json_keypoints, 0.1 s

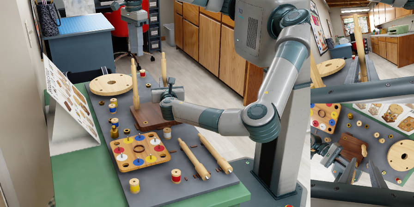R 610 -39 297, 0 0 -100, 27 -96 0, 39. L 498 -38 148, -25 -97 -1, -97 25 0, 19. Base. Camera 917 1204 749, -25 -84 -48, -95 31 -5
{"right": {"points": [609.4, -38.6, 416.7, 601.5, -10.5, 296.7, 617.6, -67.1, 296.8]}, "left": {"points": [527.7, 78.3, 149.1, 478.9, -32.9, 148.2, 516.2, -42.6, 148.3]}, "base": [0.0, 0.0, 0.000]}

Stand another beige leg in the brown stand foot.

{"right": {"points": [578.0, -39.4, 418.8, 555.0, -21.3, 298.8, 601.2, -57.7, 298.9]}, "left": {"points": [527.8, 78.6, 149.5, 488.0, -35.1, 148.4, 507.3, -40.1, 148.4]}, "base": [0.0, 0.1, 0.000]}
